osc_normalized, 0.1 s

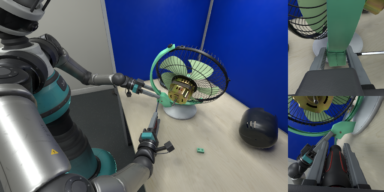R 425 -120 78, 55 84 0, 26 -17 -95, 30. L 495 37 90, 84 -41 -35, -45 -90 -1, 38. Camera 256 -515 507, 22 78 -58, 95 -30 -3

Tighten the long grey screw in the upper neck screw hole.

[-0.015, -0.027, 0.003, -0.109, -0.218, 0.005, 1.00, 0.000, 0.000, 0.000, 0.000, 0.000, 0.000, 0.35]
